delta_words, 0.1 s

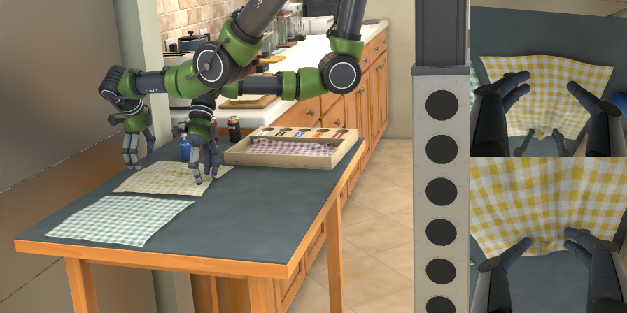R -125 508 1531, 1 100 2, 39 -2 92, 51, tips 0 -36 146, 12 32 147, -12 32 147. L -295 478 1599, -1 100 0, 38 1 92, 57, tips 0 38 145, 12 -37 147, -12 -36 146. Base. Camera 525, -3 29 96, 100 9 0

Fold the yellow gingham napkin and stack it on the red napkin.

R right 1 down 3 away 1 tipaway 0 close 35t500529491i500480494m500480494 L right 0 open 1t500500500i500500500m500500500 B500500500
